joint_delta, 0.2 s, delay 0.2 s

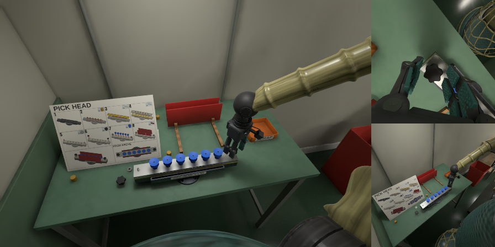R joints 155 57 1 134 95 50 -148, 487 -396 975, 0 0 -100, -32 95 0, 51. Torso joints 722. Base. Head -22 44. Camera 127 -32 1575, 67 -27 -70, -38 -93 0

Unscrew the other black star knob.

R502477487502504474919500 B500500500
